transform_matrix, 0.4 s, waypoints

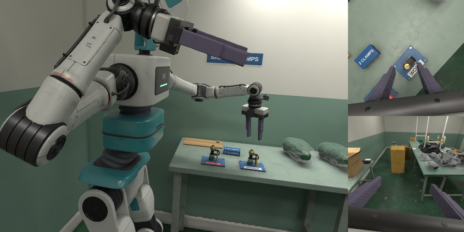R 398 -379 1303, 96 -1 -29, -4 -99 -11, 128. L 552 427 912, 12 15 -98, 78 -62 0, 56. Base. Camera 376 -888 1285, -20 95 -22, 98 21 5
right matrix: 0.287 -0.043 0.957 0.398 -0.121 -0.993 -0.008 -0.379 0.950 -0.113 -0.290 1.303; gripper: 0.128
left matrix: 0.611 0.782 0.124 0.552 0.767 -0.623 0.153 0.427 0.197 0.002 -0.980 0.912; gripper: 0.056
base: 0.000 0.000 0.000

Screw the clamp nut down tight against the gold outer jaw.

right matrix: 0.288 -0.043 0.957 0.398 -0.121 -0.993 -0.008 -0.379 0.950 -0.114 -0.291 1.303
left matrix: 0.570 0.782 0.254 0.553 0.716 -0.624 0.314 0.427 0.403 0.003 -0.915 0.967; gripper: 0.071
